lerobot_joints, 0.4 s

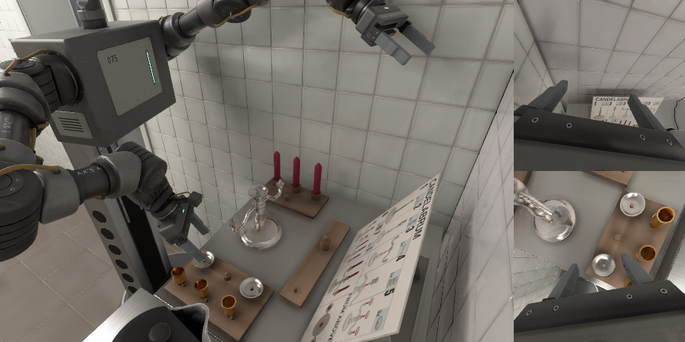R joints 80 51 -109 136 -57 -46 -37, 420 -253 964, 42 16 -89, 35 -94 0, 77. L joints 116 -22 132 31 47 3 46, 845 3 1371, 75 -40 -53, -46 -89 2, 110. Torso joints 856. Camera 742 -690 1507, -29 79 -54, 95 31 -5
{"right_j1.pos": 80.1, "right_j2.pos": 50.6, "right_j3.pos": -109.4, "right_j4.pos": 135.8, "right_j5.pos": -57.5, "right_j6.pos": -46.4, "right_j7.pos": -37.5, "right_grip.pos": 70, "left_j1.pos": 115.9, "left_j2.pos": -22.2, "left_j3.pos": 132.3, "left_j4.pos": 31.0, "left_j5.pos": 47.2, "left_j6.pos": 2.5, "left_j7.pos": 46.2, "left_grip.pos": 100, "t1.pos": 855.7}

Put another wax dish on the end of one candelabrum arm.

{"right_j1.pos": 74.6, "right_j2.pos": 53.2, "right_j3.pos": -108.2, "right_j4.pos": 133.5, "right_j5.pos": -51.5, "right_j6.pos": -48.4, "right_j7.pos": -46.4, "right_grip.pos": 73, "left_j1.pos": 115.9, "left_j2.pos": -22.2, "left_j3.pos": 132.3, "left_j4.pos": 31.0, "left_j5.pos": 47.1, "left_j6.pos": 2.6, "left_j7.pos": 46.2, "left_grip.pos": 100, "t1.pos": 855.7}
